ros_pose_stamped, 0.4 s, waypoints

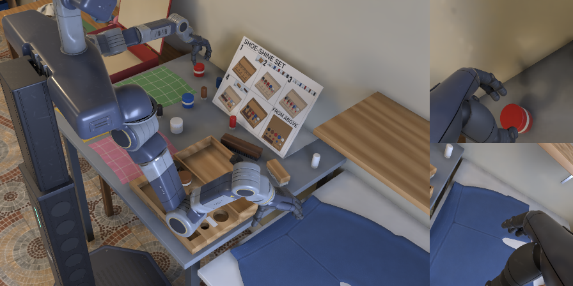R 330 -520 223, 0 0 -100, 98 -17 0, 96, tips 15 -12 123, 21 106 124, 4 106 125, -13 107 122, -28 104 102. L 713 407 79, 0 -1 -100, -99 -15 0, 51, tips 16 -13 124, 24 -80 126, 7 -79 125, -10 -41 66, -21 -39 60. Base. Camera -339 -1125 1290, 44 59 -67, 82 -57 4
right_pose: {position: {x: 0.3297, y: -0.5203, z: 0.2235}, orientation: {x: -0.766, y: -0.643, z: 0.000, w: 0.002}}
right_gripper: {position: 0.0960}
right_thumb: {thumb_x: 0.0149, thumb_y: -0.0120, thumb_z: 0.1231}
right_index: {index_x: 0.0211, index_y: 0.1056, index_z: 0.1242}
right_middle: {middle_x: 0.0039, middle_y: 0.1063, middle_z: 0.1253}
right_ring: {ring_x: -0.0125, ring_y: 0.1067, ring_z: 0.1216}
right_little: {little_x: -0.0282, little_y: 0.1044, little_z: 0.1022}
left_pose: {position: {x: 0.7130, y: 0.4074, z: 0.0789}, orientation: {x: 0.759, y: -0.652, z: 0.002, w: 0.004}}
left_gripper: {position: 0.0512}
left_thumb: {thumb_x: 0.0155, thumb_y: -0.0135, thumb_z: 0.1243}
left_index: {index_x: 0.0239, index_y: -0.0799, index_z: 0.1255}
left_middle: {middle_x: 0.0067, middle_y: -0.0795, middle_z: 0.1253}
left_ring: {ring_x: -0.0099, ring_y: -0.0406, ring_z: 0.0657}
left_little: {little_x: -0.0210, little_y: -0.0394, little_z: 0.0597}
base: {forward: 0.0000, left: 0.0000, turn_left: 0.000}

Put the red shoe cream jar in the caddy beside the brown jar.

right_pose: {position: {x: 0.3297, y: -0.5204, z: 0.2234}, orientation: {x: -0.766, y: -0.643, z: 0.000, w: 0.002}}
left_pose: {position: {x: 0.7117, y: 0.4100, z: 0.0457}, orientation: {x: 0.759, y: -0.651, z: 0.002, w: 0.004}}
left_gripper: {position: 0.0595}
left_thumb: {thumb_x: 0.0146, thumb_y: -0.0095, thumb_z: 0.1243}
left_index: {index_x: 0.0239, index_y: -0.0838, index_z: 0.1255}
left_middle: {middle_x: 0.0067, middle_y: -0.0844, middle_z: 0.1253}
left_ring: {ring_x: -0.0099, ring_y: -0.0404, ring_z: 0.0650}
left_little: {little_x: -0.0216, little_y: -0.0394, little_z: 0.0592}
base: {forward: -0.0002, left: 0.0000, turn_left: 0.000}
